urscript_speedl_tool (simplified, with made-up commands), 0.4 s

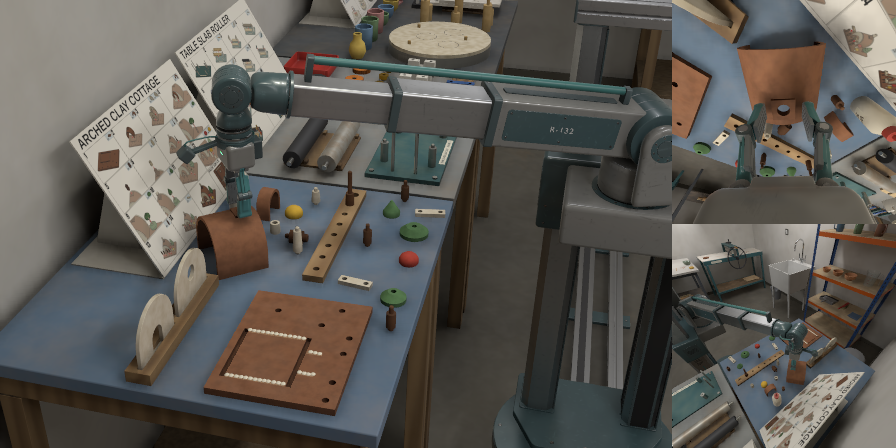R -184 826 1466, 0 100 0, -42 0 91, 47. Base. Camera 942, 0 51 86, 100 0 0

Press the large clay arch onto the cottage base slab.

speedl(in_tool([0.001, -0.001, 0.006, 0.01, 0.00, 0.00]), a=5)
rq_move(130)
set_base([0.000, 0.000, 0.000])
